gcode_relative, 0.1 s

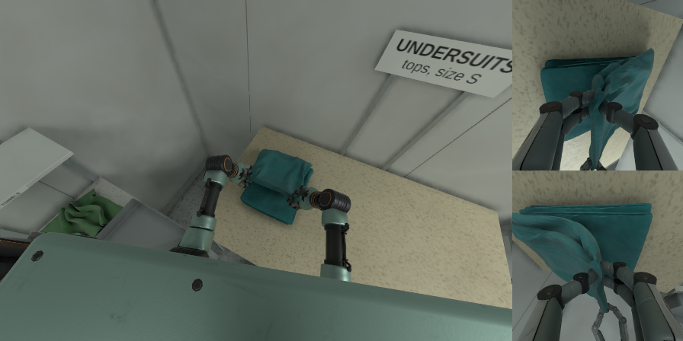R 466 -101 165, 40 40 -82, -90 36 -26, 1, tips 0 -7 142, 12 10 145, -12 11 145. L 530 104 166, 36 -35 -87, 85 -27 46, 1, tips 0 8 142, 12 -9 145, -12 -10 145. Base. Head 9 57. Camera 122 10 879, 53 8 -84, 15 -99 0

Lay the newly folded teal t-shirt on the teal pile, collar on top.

T1 G91 G1 X-4.5 Y1.5 Z-7.7 A0.4 B0.8 C-0.2 S0.0
T2 G91 G1 X-4.6 Y1.4 Z-7.8 A0.4 B0.1 C0.2 S0.0
